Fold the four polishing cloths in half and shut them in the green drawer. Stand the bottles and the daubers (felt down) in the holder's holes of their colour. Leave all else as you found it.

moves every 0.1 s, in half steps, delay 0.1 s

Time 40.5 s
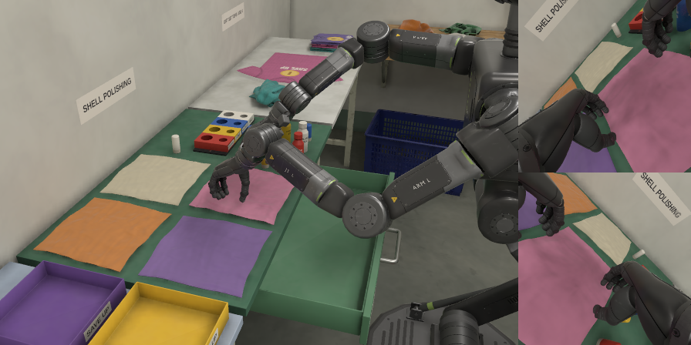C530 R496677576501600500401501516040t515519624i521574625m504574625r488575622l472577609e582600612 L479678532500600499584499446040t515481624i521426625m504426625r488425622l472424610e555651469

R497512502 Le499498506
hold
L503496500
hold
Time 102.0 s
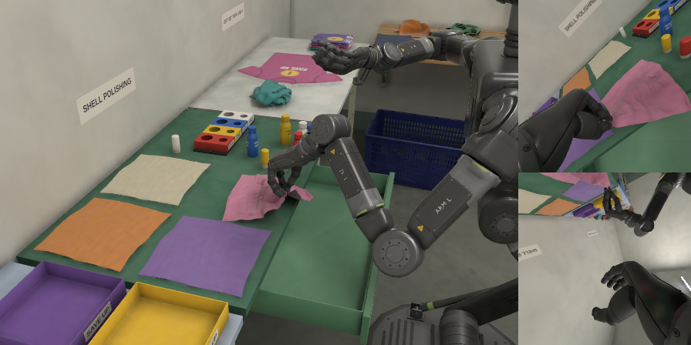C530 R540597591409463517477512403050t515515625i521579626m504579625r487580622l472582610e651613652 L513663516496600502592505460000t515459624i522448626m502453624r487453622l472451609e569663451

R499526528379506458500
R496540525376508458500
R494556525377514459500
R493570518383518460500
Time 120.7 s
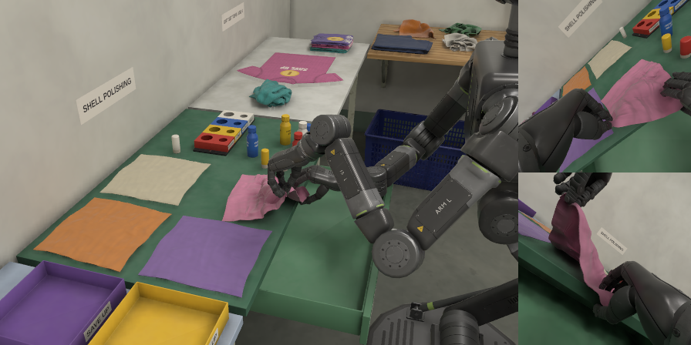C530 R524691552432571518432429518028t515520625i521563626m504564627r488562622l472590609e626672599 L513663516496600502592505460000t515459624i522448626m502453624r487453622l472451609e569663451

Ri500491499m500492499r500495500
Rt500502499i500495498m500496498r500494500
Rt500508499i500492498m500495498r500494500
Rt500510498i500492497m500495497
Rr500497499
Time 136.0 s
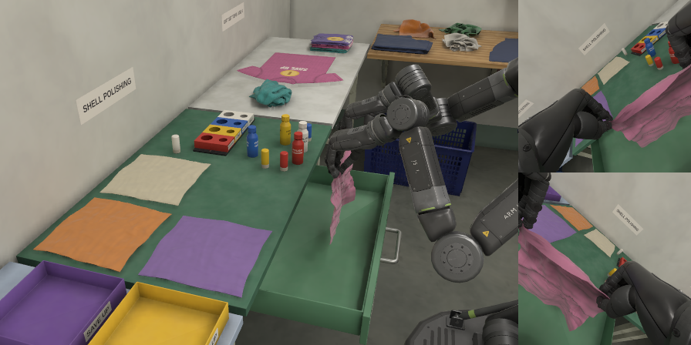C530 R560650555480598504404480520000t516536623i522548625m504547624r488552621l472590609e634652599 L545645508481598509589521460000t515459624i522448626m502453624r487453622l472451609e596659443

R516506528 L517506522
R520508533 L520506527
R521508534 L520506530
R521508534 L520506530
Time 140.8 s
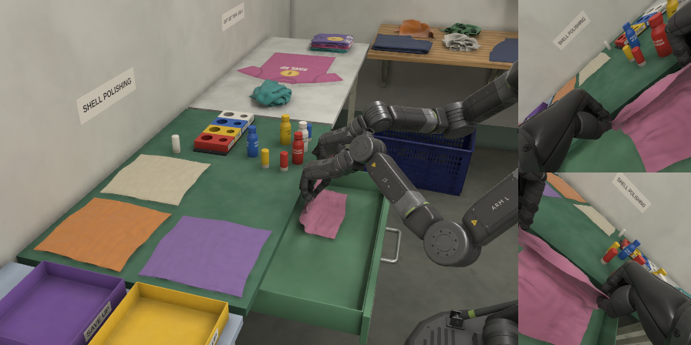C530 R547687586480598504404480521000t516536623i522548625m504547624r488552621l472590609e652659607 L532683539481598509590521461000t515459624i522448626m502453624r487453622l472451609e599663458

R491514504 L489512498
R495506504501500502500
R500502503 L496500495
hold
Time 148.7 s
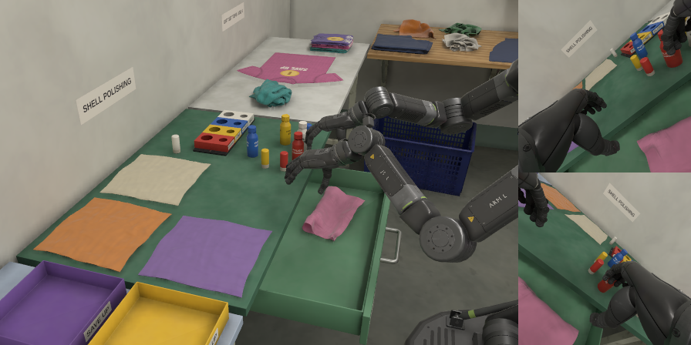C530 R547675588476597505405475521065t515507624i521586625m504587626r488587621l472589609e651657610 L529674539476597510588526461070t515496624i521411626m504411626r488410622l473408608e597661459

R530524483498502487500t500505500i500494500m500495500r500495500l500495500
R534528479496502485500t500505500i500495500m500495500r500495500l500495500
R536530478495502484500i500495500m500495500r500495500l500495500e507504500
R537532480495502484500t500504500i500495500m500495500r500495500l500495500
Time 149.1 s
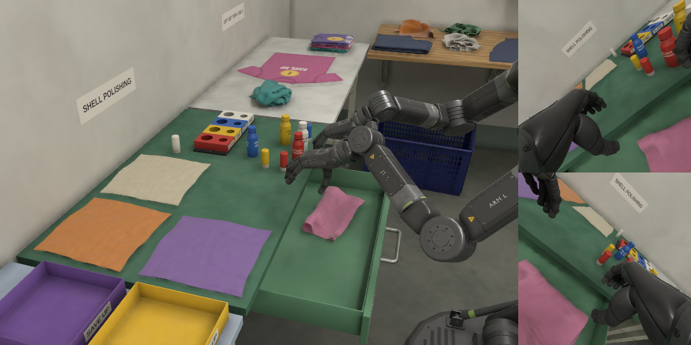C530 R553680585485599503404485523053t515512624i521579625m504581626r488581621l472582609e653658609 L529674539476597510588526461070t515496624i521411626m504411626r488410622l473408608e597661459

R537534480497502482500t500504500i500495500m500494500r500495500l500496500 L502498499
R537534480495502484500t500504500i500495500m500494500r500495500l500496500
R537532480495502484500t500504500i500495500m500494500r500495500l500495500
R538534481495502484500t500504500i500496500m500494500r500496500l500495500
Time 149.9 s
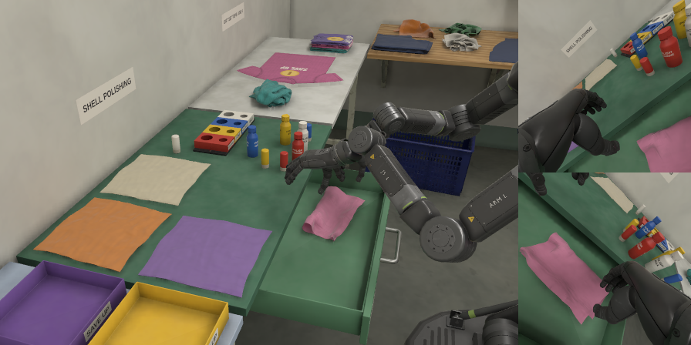C530 R568695578507600498403508525031t515521624i521568625m504566626r488570621l472570609e658662607 L529674539476597510588526461070t515496624i521411626m504411626r488410622l473408608e597661459

R535536484496502485500t500505500i500496500m500494499r500496500l500495500
R530542487497502490500t500505500i500496500m500494499r500496500l500494500
R524544489498500494500t500505500i500496500m500494500r500496500l501494500
R518544491t500505500i500496500r500496500l501494500
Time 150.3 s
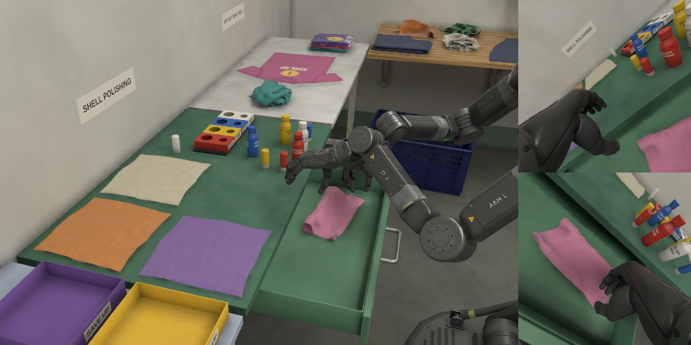C530 R574703575514599495405515526019t516527624i521563625m504559625r488565621l472563609e661664606 L529674539476597510588526461070t515496624i521411626m504411626r488410622l473408608e597661459

R515540494t499505500i500496500m500497500r500496500l500495500
R509530496t499505500i500495500r500496500l500497500
R508522497t500505500i500495500r500496500
R503510498t500505500r500496500
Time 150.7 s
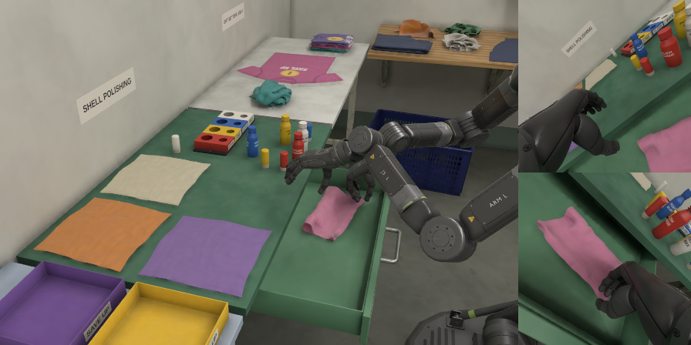C530 R576710574515599496404515525008t515533625i521558625m504556625r488560621l472559609e663666605 L529674539476597510588526461070t515496624i521411626m504411626r488410622l473408608e597661459

Rt500502500i500499500
Rt500506498i500497499m500498499
Rt500502499i500499500m500499500
Rt500506498i500497499
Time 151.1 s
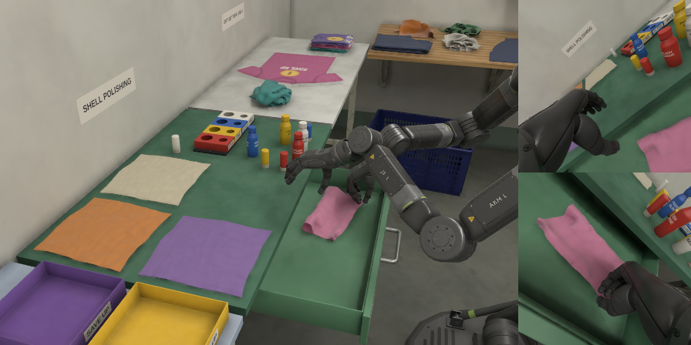C530 R576710574515599496404516525001t515539623i521555625m504555625r488557621l472559609e664666605 L529674539476597510588526461070t515496624i521411626m504411626r488410622l473408608e597661459

R502500499t501508498i500496499m500498500
R500504500t501510497i500495498m500498499
R499506498t500496502i500503501m500501500
R499508498
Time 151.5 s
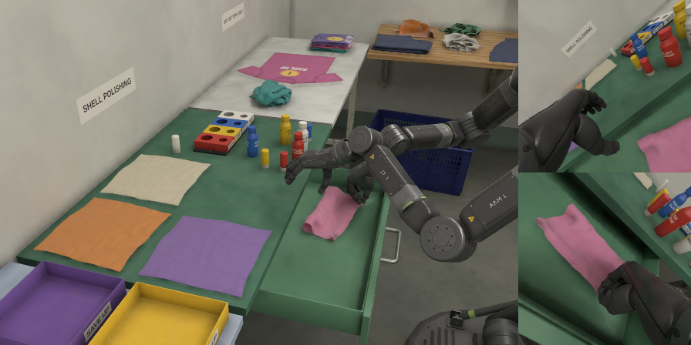C530 R576711574515599495404516525000t515543623i521554625m504554624r488557621l472559609e664666604 L529674539476597510588526461070t515496624i521411626m504411626r488410622l473408608e597661459

R499508498
R498508501
R500504500
R500502500
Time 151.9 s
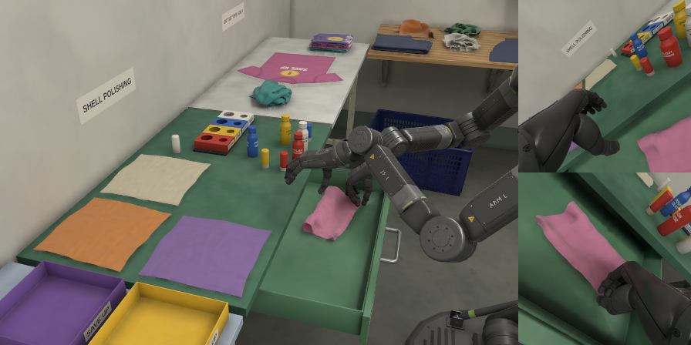C530 R575713574515599495404515525002t515538625i521555625m504555625r488557621l472559609e663666604 L529674539476596510588526461070t515496624i521411626m504411626r488410622l473408608e597661459

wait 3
R502502503
R502502509i501502501m500501501
R500502513i501503501
R497502512
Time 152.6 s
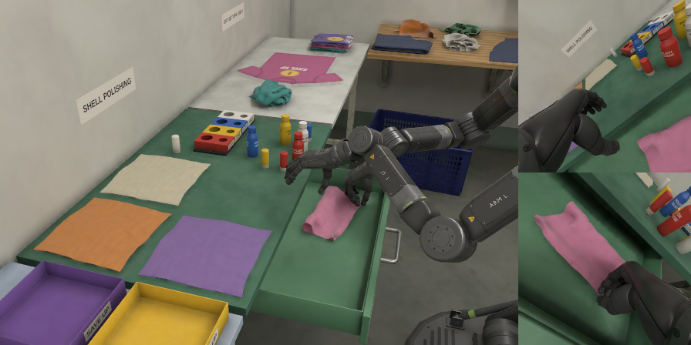C530 R575713575515599495404515525002t515538625i521554625m504555625r488557621l472559609e664666604 L529674539476596510588526461070t515496624i521411626m504411626r488410622l473408608e597661459

R497502512i500504501m500502501
R497502512
R496502515i500504501
R496502515
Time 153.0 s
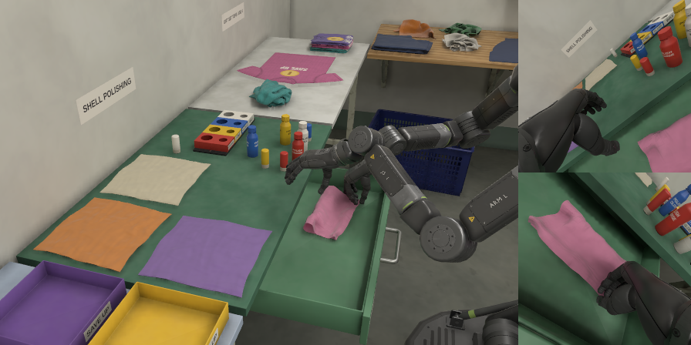C530 R574713577514599495404515525002t515538625i521555625m504555625r488557621l472559609e663666605 L529674539476596510588526461070t515496624i521411626m504411626r488410622l473408608e597661459

R496502515
R497502512m500502501
R499502508i500504502m500503501
R501500504
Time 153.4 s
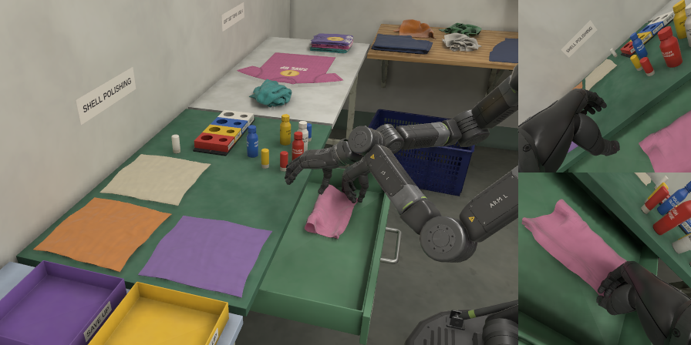C530 R573713580515599495404515525002t515538625i521555625m504555625r488557621l472559609e663665606 L529674539476596510588526461070t515496624i521411626m504411626r488410622l473408608e597661459

R502494503
R501486502i500504501e496492508
R498472501m501500500e491490512
R496458501i500500499m500498500
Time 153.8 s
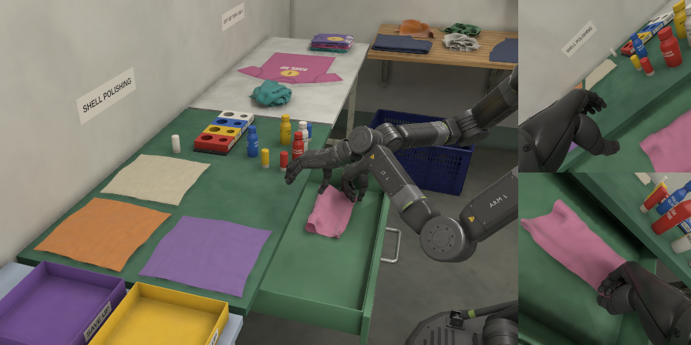C530 R573711580515599495405515525006t515538625i521559627m504558626r488557621l472559609e662664607 L529674539476597510588526461070t515496624i521411626m504411626r488410622l473408608e597661459

R494442499i500497499m500498499
R488426501501500502500
R478418504504500512500
R468420507507498522500
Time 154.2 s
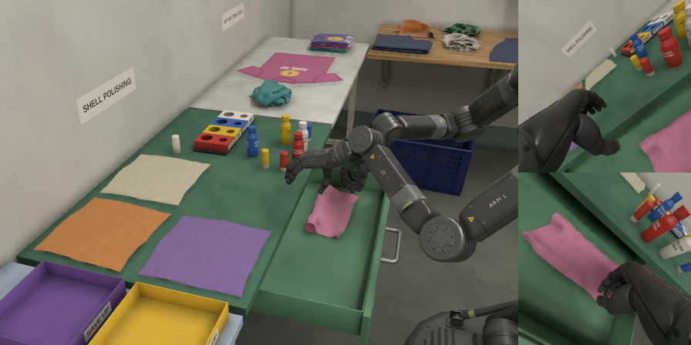C530 R571700581514599496404514525003t515538625i521556626m504556625r488557621l472559609e659661609 L529674539476596510588526461070t515496624i521411626m504411626r488410622l473408608e597661459

R462424506507496530500
R456426508508496534500
R451428511508496534500
R447436512507496530500
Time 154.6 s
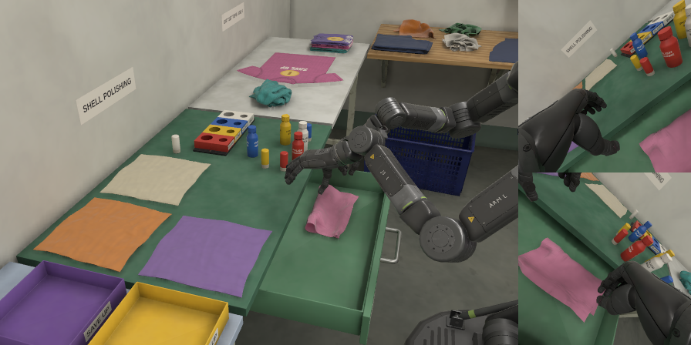C530 R563685583494600501403494524003t515538625i521556626m504556625r488557621l472559609e657659611 L529674539476596510588526461070t515496624i521411626m504411626r488410622l473408608e597661459

R442444513506496525500
R444456512504498519500
R456468511504498515500
R468476507501500512500
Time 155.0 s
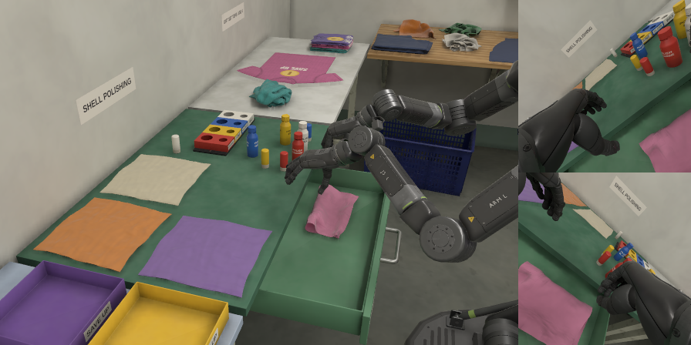C530 R551676586479598505405478521003t515538625i521556626m504556625r488557621l472559609e653657610 L529674539476597510588526461070t515496624i521411626m504411626r488410622l473408608e597661459

R485486504500500507500
hold
hold
hold
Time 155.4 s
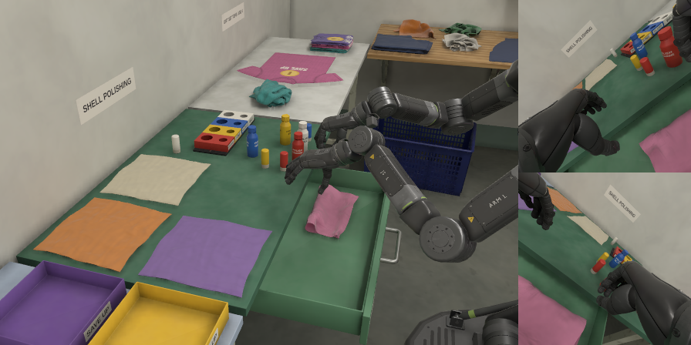C530 R548673587475597505406474521003t515538625i521556626m504556625r488557621l472559609e652657610 L529674539476596510588526461070t515496624i521411626m504411626r488410622l473408608e597661459

hold
B500506500
B500518500
B500531500
R498496487 B500542500
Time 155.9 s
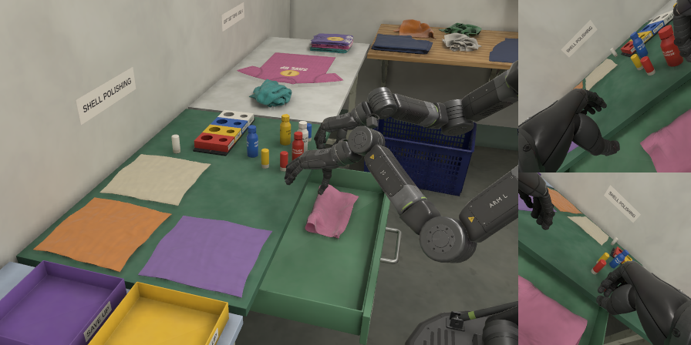C530 R547674584474597504406474521003t515538625i521556626m504556625r488557621l472559609e650657604 L528674536476597510588526461070t515496624i521411626m504411626r488410622l473408608e595661452

B500552500
B501560500
B501564500
B500566500
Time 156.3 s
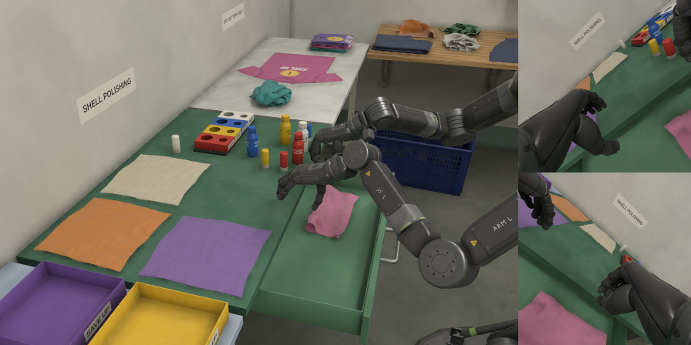C530 R539673561474597505406474521003t515538625i521556626m504556625r488557621l472559609e642657581 L521674513476596510588526461070t515496624i521411626m504411626r488410622l473408608e587661430

B500565500
B500562500
B500556500
B500547500
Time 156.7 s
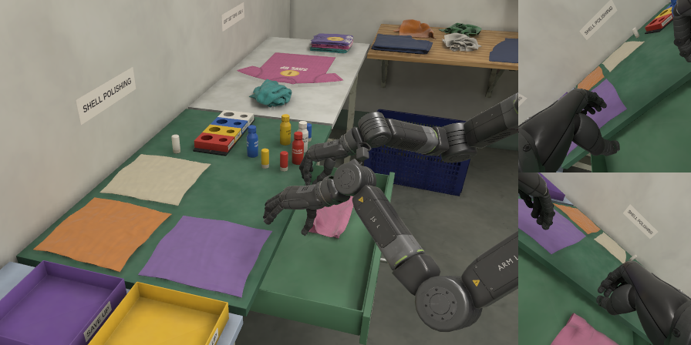C530 R531673535475597505406474521003t515538625i521556626m504556625r488557621l472559609e635657556 L513674487476596510588526461070t515496624i521411626m504411626r488410622l473408608e580661405

B501537500
B501525500
R502500506500500500500 B500512500
hold
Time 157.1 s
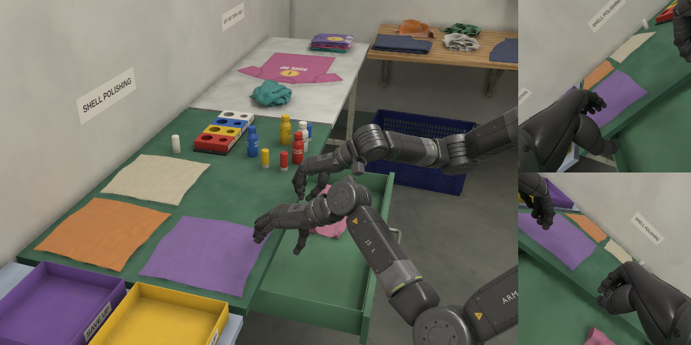C530 R526673521475597505406474521003t515538625i521556626m504556625r488557621l472559609e631657545 L508674474476597510588526461070t515496624i521411626m504411626r488410622l473408608e576661394

hold
hold
hold
hold
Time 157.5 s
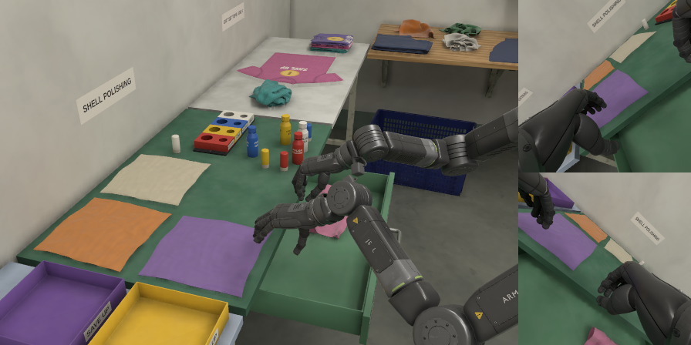C530 R527674522475597505406474521003t515538625i521556626m504556625r488557621l472559609e631657545 L508674475476596510588526461070t515496624i521411626m504411626r488410622l473408608e576661394

hold
hold
hold
R498498494t500496500i500504500m500504500r500503500l500504500 L498498494t500504500i500495500m500495500r500495500l500496499
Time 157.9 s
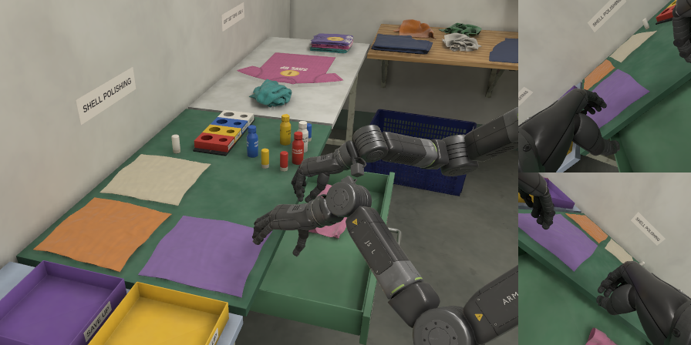C530 R527674522475597505406474521003t515538625i521556626m504556625r488557621l472559609e631657545 L508674474476597510588526461070t515496624i521411626m504411626r488410622l473408608e576661394

R492498489t500491500i500509500m500509500r500509500l500507500 L493498488t500505500
R486498481501500502500t500486500i500514500m500514500r500510500l499513500 L490498480501500502500
R482496479t500483500i500517500m500515500r500513500l500512500 L486496475
R481496474t500482500i500518500m500516501r500514501l500516500 L484496472
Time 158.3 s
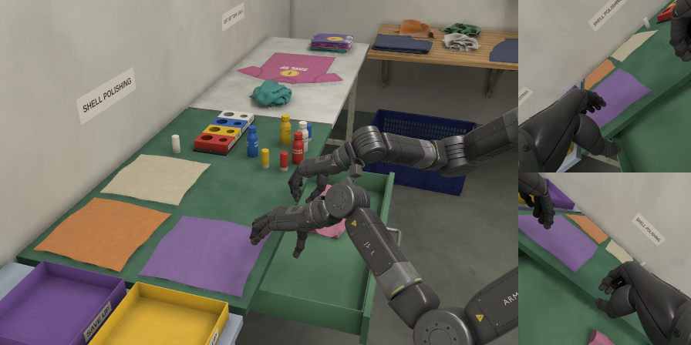C530 R524674520474596505406474521025t515527625i521567626m504567625r488566621l472568610e628657543 L507674472475596510588527461079t515500625i521406626m504406626r488406622l473407608e576661392

R478496474500500503500t500482500i500518500m500518501r500519501l500519500 L483496470501500502500
R477498472t500482500i500517500m500519500r500517501l501517499 L483498468
R477498472501500504500t500486500i500513500m500514500r500516499l501511498 L483498468501500502500
R477498472m500508499l500507497 L483498470
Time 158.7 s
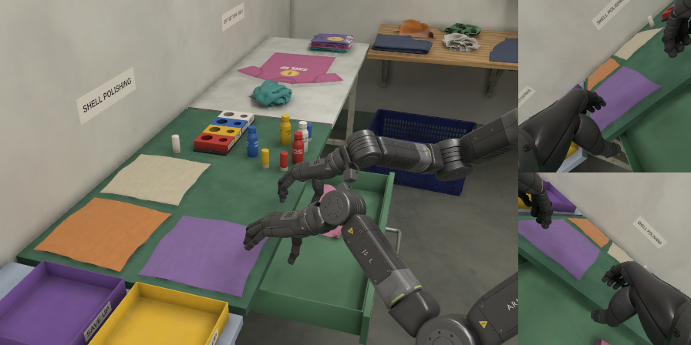C530 R520673515473596505406473521069t515505625i521590626m504589626r488587623l472590609e624658539 L503674466475596511588528462080t515501624i521406626m504406626r488405622l473406608e575661387

R476500475 L481500472501500502500
R476504475501500502500 L480502473502500503500
R476508478502500503500 L481506474
R477510480501500504500 L480510477
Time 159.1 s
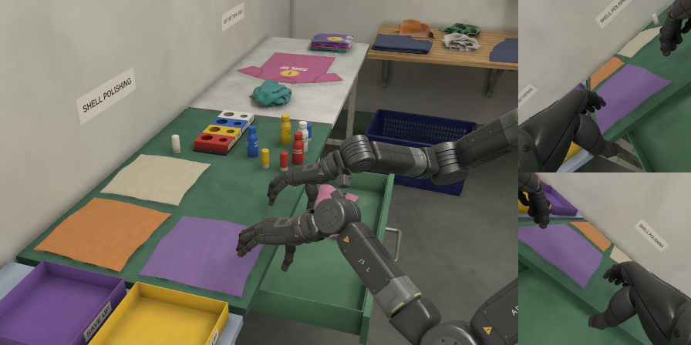C530 R515674510472596506406471520080t515499625i521594626m504594625r488594621l473592608e620658534 L499674461473596512588529462080t515501624i521406626m504406626r488405622l473406608e575661383

R477512482 L478512481501500504500
R477516482501500504500 L477514482
R477518482 L476518485501500504500
R477518482501500504500 L478518487502500503500
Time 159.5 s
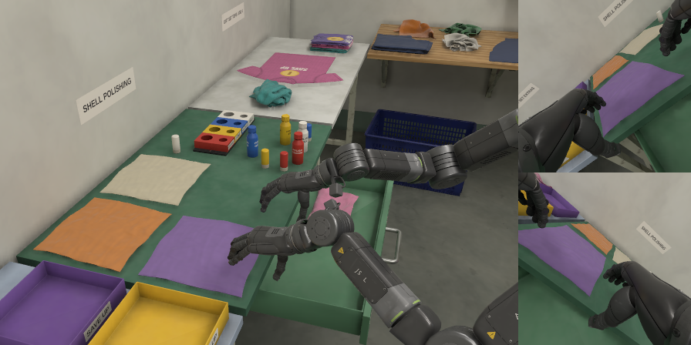C530 R510677507469595507407469520080t515499625i521594626m504594625r488594621l473592608e617658530 L494677457471595512587531462080t515501624i521406626m504406626r488405622l473406608e575660381

R476518485 L478520487502500503500
R479518486501500504500 L480520487502500503500
R480520487 L482520489
R484522489 L486524491500500503500
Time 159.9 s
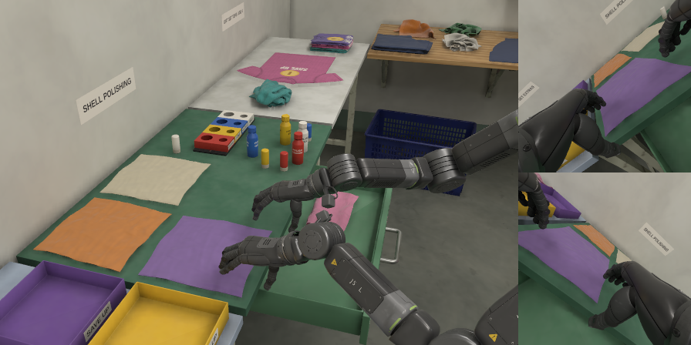C530 R505681504467594507408467520080t515499625i521594626m504594625r488594621l473592608e615659526 L490681455470594514586533462080t515501624i521406626m504406626r488405622l473406608e576661380

R490526493 L490524493500500503500
R494524495 L495526496
R499524498 L497524500
R500518500 L501520502
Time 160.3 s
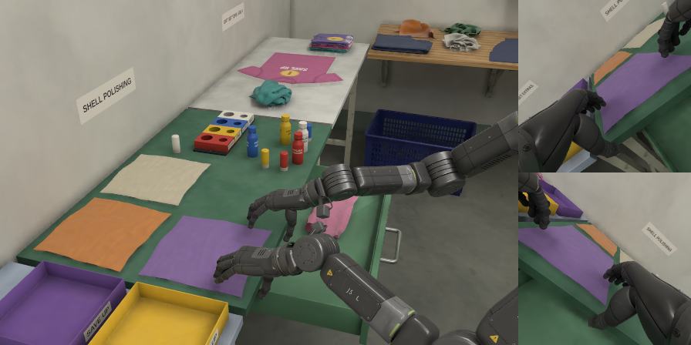C530 R502686502467594507408466520080t515499625i521594626m504594625r488594621l473592608e614659523 L487687454469594514586534462080t515501624i521406626m504406626r488405622l473406608e577661381

R501514502 L501512502
R502506499 L503504500
hold
L503498500
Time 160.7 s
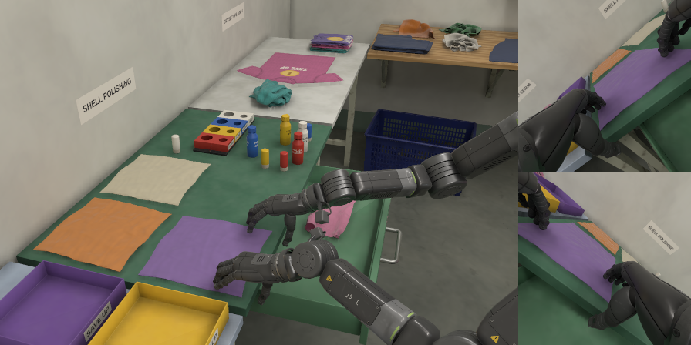C530 R502689502467594507408466520080t515499625i521594626m504594625r488594621l473592608e614660523 L487689454469594514586534462080t515501624i521406626m504406626r488405622l473406608e577662381

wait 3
R501498502
hold
R502496503
hold
hold
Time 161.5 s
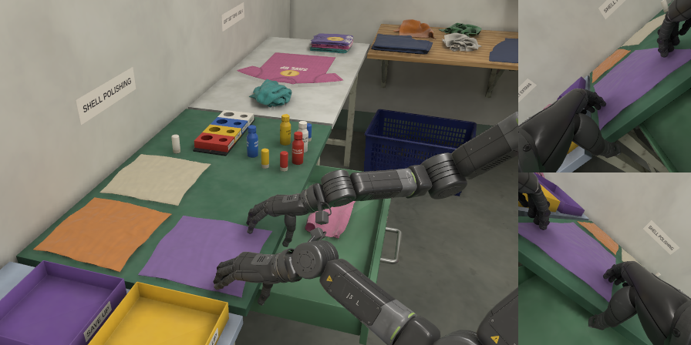C530 R502689502467594507408466520080t515499625i521594626m504594625r488594621l473592608e615660523 L487689454469594514586534462080t515501624i521406626m504406626r488405622l473406608e577662381

hold
R502508499 L500506500
R502516499 L500514500
R502518499e501500502 L503516500
R503508500500500503500 L504510499
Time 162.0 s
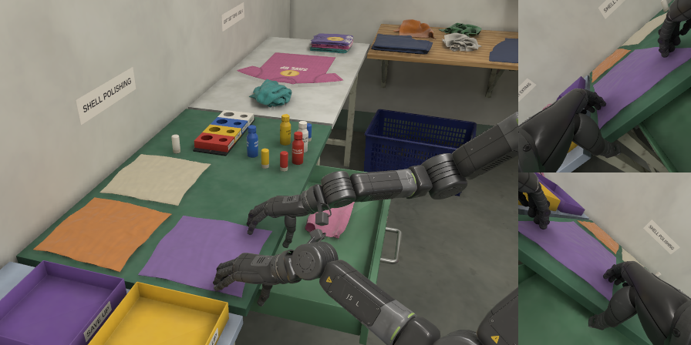C530 R502691502467594507408467520080t515499625i521594626m504594625r488594621l473592608e615660523 L487691454469594514586534462080t515501624i521406626m504406626r488405622l473406608e578662381

R507502500501500504500 L507504500502500503500
R513504498502500506500 L510502497502500506500
R518506497503500510500 L518504494504500509500m500501500
R524506495504500515500i500499500 L524506492505500514500
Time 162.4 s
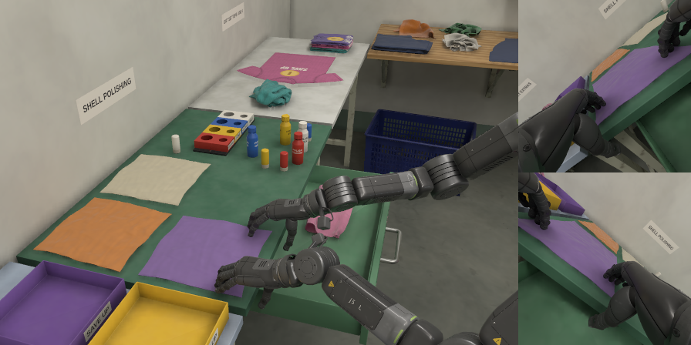C530 R504692502464593508409463520081t515499625i521595626m504595625r488594621l473592608e617662523 L488692454466593515585537463081t515501624i521405626m504404625r488405622l473406608e580664380

R527508492503500518500m500498501 L527508492506500515500e537522480
R528506491503500518500i500498500 L527506492508500517500
R527508492503500518500m500497501 L525506494508500517500i500501500m500502500
R527508492502500516500 L525506494506500515500
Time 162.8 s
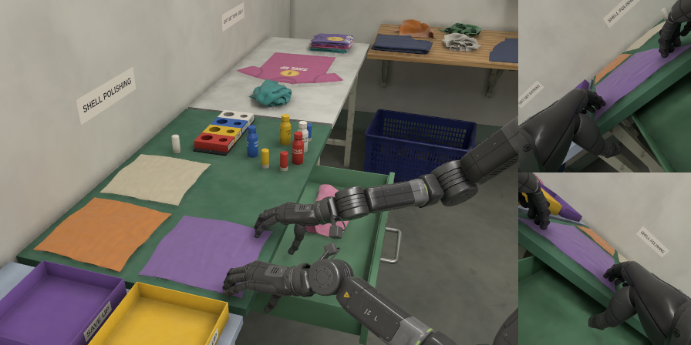C530 R508694501454588510414453518081t515499625i521595625m504596626r488594621l473592608e625667522 L492694452457588519581547465081t515501624i521405626m504405625r488405622l473406608e588669377

R525508494504500515500i500498500m500497500 L525506494506500515500
R526508491505500516500 L524506492506500515500i501502500m500502500
R526508491503500518500 L524506492508500517500i500501500
R526506491502500516500m500496500 L522506493506500515500i500501500
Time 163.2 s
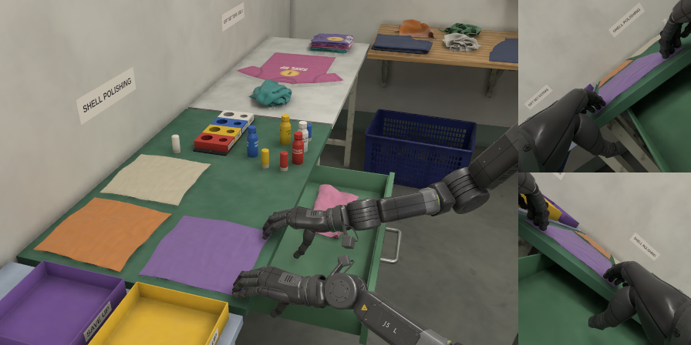C530 R512695499444582512420443517081t515499625i521594625m504595626r488594621l473592608e632672520 L497695451448582523575557467080t515501624i521406625m504405625r488405622l473406607e597674376

R522506493502500513500i500498500 L521506494505500514500
R516504495503500510500i500501500 L516504495504500509500
Ri500501500m499498499
hold
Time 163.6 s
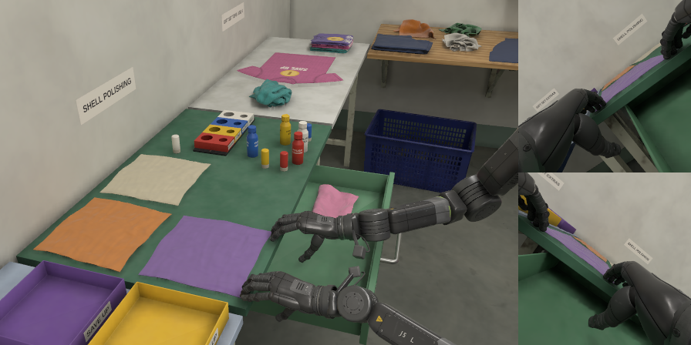C530 R515696498437577514425436516079t515499625i521594625m504593626r488594621l473592608e637674518 L500696450442577526570564469080t515501624i521406625m504406625r488405622l473406607e604676378

Lm500499500
Rm501500500 Lm500499500
hold
Rm500501500
Rm500501500
L500498503
hold
Rm500501500
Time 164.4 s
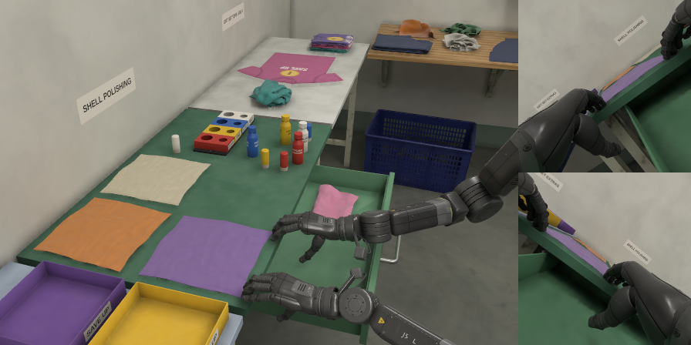C530 R515696498437577514425436516080t515499625i521594625m504593625r488594621l473593608e637674518 L500696450441577526570564469080t515501624i521406625m504406625r488405622l473406607e604676378

hold
hold
R498488501499500498500 L498488501499500498500
R495480504499500496500 L494480502498500497500
R491476504498500494500 L490476503496500495500
